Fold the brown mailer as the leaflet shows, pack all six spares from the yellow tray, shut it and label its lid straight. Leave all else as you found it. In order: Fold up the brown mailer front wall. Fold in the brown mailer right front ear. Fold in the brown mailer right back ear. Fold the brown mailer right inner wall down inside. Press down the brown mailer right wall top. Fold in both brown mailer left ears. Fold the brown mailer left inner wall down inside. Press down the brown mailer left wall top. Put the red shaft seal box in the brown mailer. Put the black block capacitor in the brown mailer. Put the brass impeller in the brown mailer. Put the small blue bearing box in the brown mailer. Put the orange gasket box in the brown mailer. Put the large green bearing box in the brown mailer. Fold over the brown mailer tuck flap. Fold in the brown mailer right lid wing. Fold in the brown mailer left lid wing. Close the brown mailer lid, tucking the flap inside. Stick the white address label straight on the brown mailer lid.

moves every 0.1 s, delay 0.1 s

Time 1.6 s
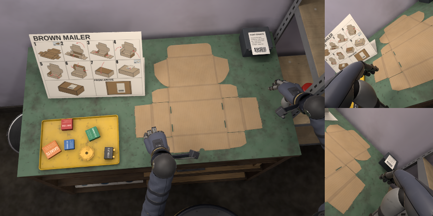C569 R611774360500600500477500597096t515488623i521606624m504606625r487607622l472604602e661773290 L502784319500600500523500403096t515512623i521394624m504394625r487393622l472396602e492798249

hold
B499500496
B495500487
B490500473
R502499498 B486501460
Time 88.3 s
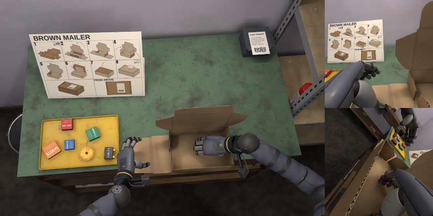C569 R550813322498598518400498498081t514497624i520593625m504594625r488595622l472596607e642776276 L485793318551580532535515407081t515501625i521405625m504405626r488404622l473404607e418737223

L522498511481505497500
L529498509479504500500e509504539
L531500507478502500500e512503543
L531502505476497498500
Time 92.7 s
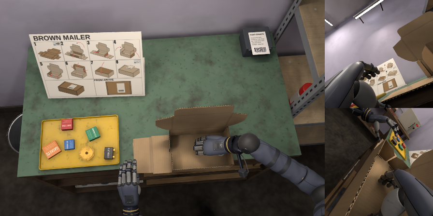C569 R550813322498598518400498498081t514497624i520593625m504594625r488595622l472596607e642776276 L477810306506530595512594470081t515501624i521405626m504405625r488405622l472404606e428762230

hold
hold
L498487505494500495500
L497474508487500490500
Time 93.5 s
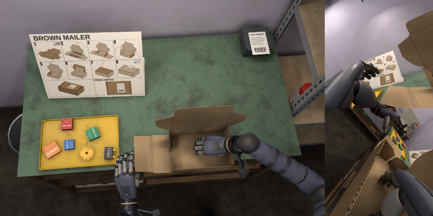C569 R550813322498598518400498498082t514497624i520593625m504594625r488595622l472596607e642776276 L476798310515555582532576444082t515503624i521405626m504405625r488405622l472404606e419744223

L506487514476504485500
L510494516476507486500t500498501
L512498517476509487500t501497501
L513499517476509487500e499486509
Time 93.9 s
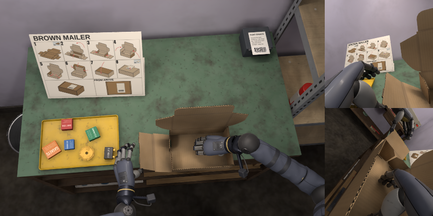C569 R550813322498598519400498498081t514497624i519594625m504594625r488595622l472596607e642776276 L480794314535574557539544419083t513504624i521405626m504405625r488405622l472404606e417735221

L512499515478508488500t503496501
L510500514481507489500t502496501
L508501510485505491500t502498500
L504500506492503495500
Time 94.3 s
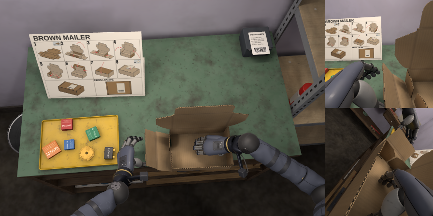C569 R550813322498598519400498498082t514497624i519594625m504594625r488595622l472596607e642776276 L486793319554580528533511406080t514500625i521405626m504405625r488405622l472404606e417731227

L501501503
Lt502500500
L500501501499499500500t502501500
hold
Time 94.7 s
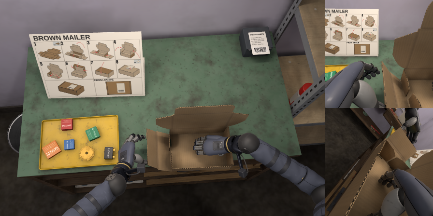C569 R550813322498598519400498498082t514497624i519594625m504594625r488595622l472596607e642776276 L487793319556579524532506405079t515499625i521405626m504405625r488405622l472404606e417731227

hold
Lt502502500
hold
L501501501
hold
Lt501502500
hold
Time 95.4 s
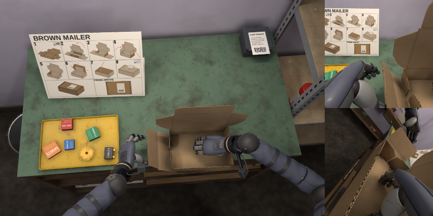C569 R550813322498598519400498498082t514497624i519594625m504594625r488595622l472596607e642776276 L487793319556579524532506405081t515501625i521405626m504405625r488405622l472404606e417731228

Lt501502499
L501500502
L511499505494501501500
L523498509486503503500t501502500
L530498510481504502500
L531499510479502501500e515492546
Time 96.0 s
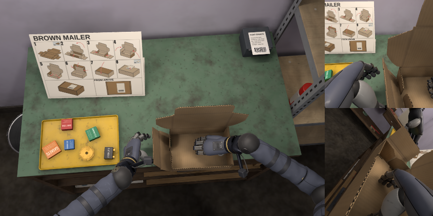C569 R550813322498598519400498498082t514497624i519593625m504594625r488595622l472596607e642776276 L493792321555583512529494405082t515503624i521405626m504405625r488405622l472404606e419731234

L529503507476495498500
L528507505474488494500t502499500
L526510503479480493500t502498500
L523512503489474496500t502501501i500497500m500497500r500497500l500498499
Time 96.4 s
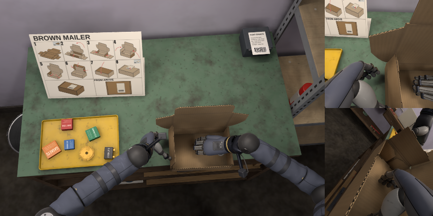C569 R550813322498598519400498498082t514497624i519594625m504594625r488595622l472596607e642776276 L507794322561578489541457419082t513503624i521405626m504405625r488405622l472404606e428730255

L520515502502476504500t504506501i500492500m500492500r500493500l500494497
L517517502513482512500t505506500m500493500r500493500e519513524
L511514505522495511500t504505499
L505511507526508507500
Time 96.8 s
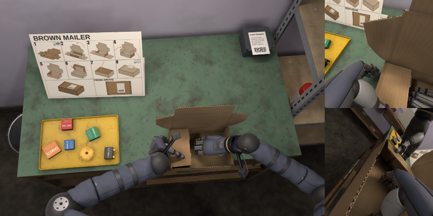C569 R550813322498598519400498498081t514498624i519594625m504594625r488595622l472596607e641776276 L514800324553583515562474426096t517511623i521398625m504398625r488397622l472398604e434735263

L500508505519510503500
R502511499499499499500 L499504502509505501500
Lt498496501
Lt497495501
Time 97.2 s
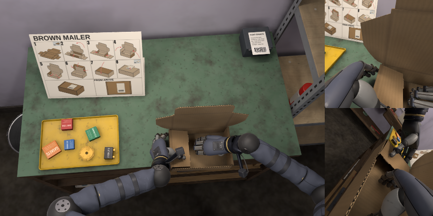C569 R550813322498598519400499498081t514498624i519594625m504594625r488595622l472596607e642776276 L514802325553581525556489418096t519513623i521397625m504398625r488397622l472398603e432739260

R502511500 Lt496495501
Lt496494501
Lt496494501
Lt496494501
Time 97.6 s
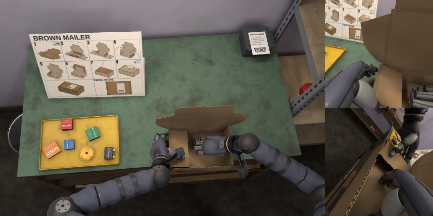C569 R550813322498598519400499498081t514498624i519594625m504594625r488595622l472596607e642776276 L514802325552581525556489418096t517510623i521397625m504398625r488397622l472398603e432739260

Lt496494501
R502509500499500499500 Li501502501
R500496501496504499500t501499500i502503500m500503500r500503500l500502499
R498479502493509500500t501494500i502507500m500508500r500507500l500506497 Lt496495501
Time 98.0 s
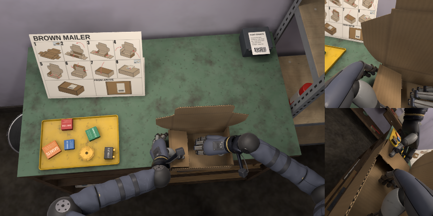C569 R551813322499599516400499500082t515499624i520595625m504595625r488596622l472596607e641776276 L514802325552581525556489418096t516509623i521397625m504398625r488397622l472398603e432739260

R494463504490515501500t501490499i501507500m500511500r500508500l500507496
R491461503487519501500t500491499r500507500l500507496
R482476501490514500500i500505499r500505500
R474495500
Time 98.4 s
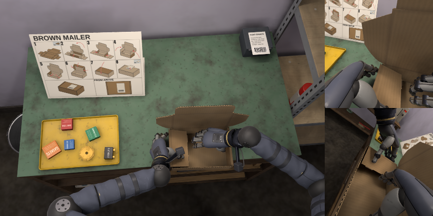C569 R546799323500600501403500522096t515488623i521604625m504606625r487605622l473601604e636773282 L514802325552581525556489418095t515508624i521398625m504398625r488397622l472398603e432739260

R479507500m500501500
R490511500 L500501501499500500500t498495502i500499500m500503500r500503500l500502501
R498508500 L498498503491503495500t499490502i500501500m500502500r500505500l500504502
L494493505482506490500t500490502i500502501
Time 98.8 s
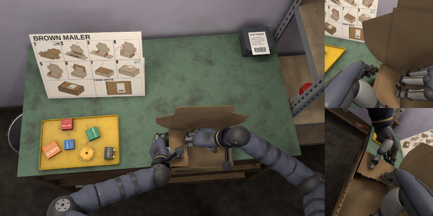C569 R540802323500600500403500523096t515487623i521606624m504606625r487607622l473602604e631774283 L514802325553582522556486418093t514506625i521397625m504399625r488399622l472399604e432739260

L491491505481511488500t501493501i500503501m500501500
L490493505485516488500t501496500
L489495505489518488500t501496500i500503501m500502500r500501500l500501501e495492494
L490497504495519491500t500496500
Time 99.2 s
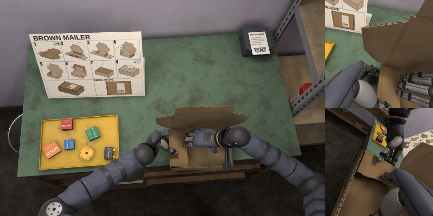C569 R540802323500600500403500523096t515487623i521606624m504607625r487607622l473602604e631774282 L510799326568573492536457417081t515496626i521400626m504400625r488402622l472402605e429730258

L492500502501521494500t500495500i500503501m500502500r500502500
L492502501503521496500t500495500i500504501m500502500l500501500
L493504500505521497500t500494500i500505501m500503500
L495508495517517500500t500494499i500505500m500503500
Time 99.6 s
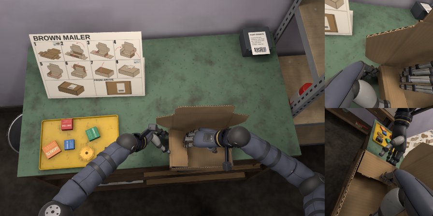C569 R540802323500600500403500523096t515487623i521606624m504606625r487607622l473602604e631774283 L506799327567567469502457410071t515490626i520404627m504403625r488404622l473406607e429733256

L498513489529510503500t500495499i500505500m500503500l499497499
R500501499 L501511487526501503500t500501500i501502500m500501500
L504507489515494501500t500511500i500497499m500499500r500499500l499496498
L506505492509491500500t500517499i500495498m500497500r500498500l500497499
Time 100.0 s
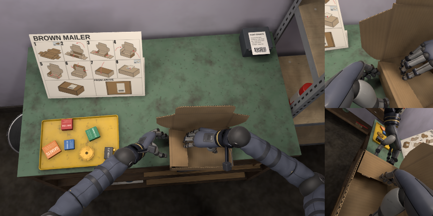C569 R540802323500600501403500523096t515487623i521606624m503606625r487607622l473602604e631774282 L505803324563577489498487401066t515487625i521407627m504406625r488404622l472404607e425735249

R499502500m501500500 L506504494507490500500t500515499i500496499m500497500
R496509498 L504503496505493500500i501496499
R492518496
R488521495
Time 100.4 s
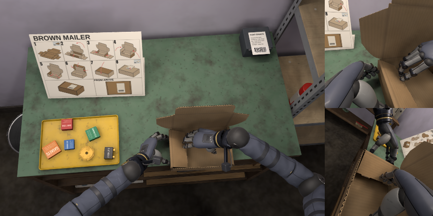C569 R539806322500600500403500523096t515487623i520607624m504606625r487607622l473602603e630776282 L507805322564577503509496401087t514504625i521402625m504403625r488402622l472402606e424742243

R485520495i501499500 Li500501500
R484513496 L501500500i500501500
R485505497 L503500500t502500500
R486501498 L504500500
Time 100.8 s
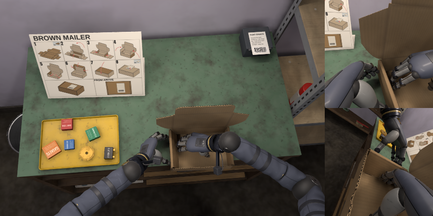C569 R533811321500600500403500523096t515487623i520602625m504606625r487607622l473602603e626778281 L507805322564577503509496401087t514505624i521402625m504403625r488402622l472402606e424742243

R487502499i502505499 L506500500
R487503499i502508498m500505499 L507501500t504499500i502500501
R489503498i503512497m500509499 L509501500t506499500
R490504498i503515495m501513498 L510502500
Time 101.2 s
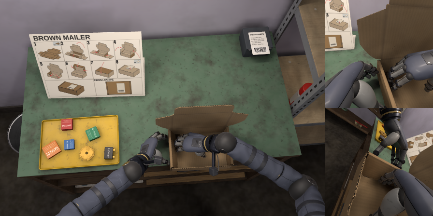C569 R530811321500600501403499524093t515487623i519594627m503596627r487606622l473602603e623778281 L507804322563578504510496401088t510505624i517402625m504403625r488402622l472402606e424742243

R490504498i504517494m501515497 L511502500t509499501
R490505498i504521493m501518497r500501499 L511502500t511498501i506501500
R491507498i504522491m501519496 Lt512498501i507501500
R495506498i504522491m502520496 L507503500t513498501
